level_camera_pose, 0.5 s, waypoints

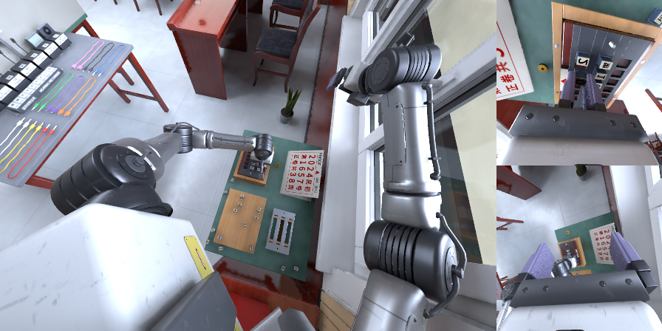R 286 357 372, 5 82 57, 91 19 -36, 94. L 62 756 320, 0 100 0, -96 0 27, 16. Base. Head 57 68. Camera 874, 0 93 37, 100 0 0
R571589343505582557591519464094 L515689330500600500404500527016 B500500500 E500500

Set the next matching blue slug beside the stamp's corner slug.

L515691330501600499404501527007
